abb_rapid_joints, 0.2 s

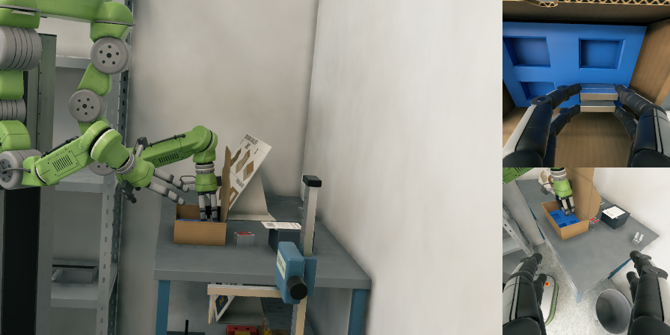R joints 9 -16 41 92 111 -137 64, 445 -46 196, 9 82 -57, 99 -1 13, 126, tips 18 -74 147, 18 74 147, -18 74 147, -18 -74 147. L joints 30 -23 31 104 46 -129 -40, 366 363 46, 13 8 -99, -54 84 0, 49, tips 19 50 148, 18 -15 147, -18 -14 147, -18 51 147. Torso joints 805. Base. Camera 1371 -1410 537, -44 89 -15, 89 45 8
T_ROB_R: MoveAbsJ [9.0,-15.7,40.6,92.4,110.9,-136.9,63.9], vmax, fine, tool0;
T_ROB_R: g_MoveTo 126.1;
T_ROB_R: Set_thumb [18.4,-73.8,146.7];
T_ROB_R: Set_index [18.4,73.6,146.7];
T_ROB_R: Set_middle [-18.4,73.6,146.7];
T_ROB_R: Set_ring [-18.4,-73.6,146.7];
T_ROB_L: MoveAbsJ [29.9,-22.7,30.9,103.6,46.3,-129.4,-40.4], vmax, fine, tool0;
T_ROB_L: g_MoveTo 49.0;
T_ROB_L: Set_thumb [18.5,50.5,148.3];
T_ROB_L: Set_index [18.4,-14.5,147.4];
T_ROB_L: Set_middle [-18.4,-14.3,147.3];
T_ROB_L: Set_ring [-18.4,50.8,147.0];
Set_torso [805.1];
Set_base [0.0,0.0,0.0];

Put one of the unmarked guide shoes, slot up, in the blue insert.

T_ROB_R: MoveAbsJ [9.0,-15.6,40.6,92.3,110.9,-136.9,63.9], vmax, fine, tool0;
T_ROB_L: MoveAbsJ [29.7,-22.6,30.0,103.6,45.1,-127.8,-41.2], vmax, fine, tool0;
T_ROB_L: g_MoveTo 34.4;
T_ROB_L: Set_thumb [18.5,40.2,148.2];
T_ROB_L: Set_index [18.4,-0.1,141.5];
T_ROB_L: Set_middle [-18.4,-1.6,142.8];
T_ROB_L: Set_ring [-18.4,38.2,147.2];
Set_base [0.0,-0.2,0.0];
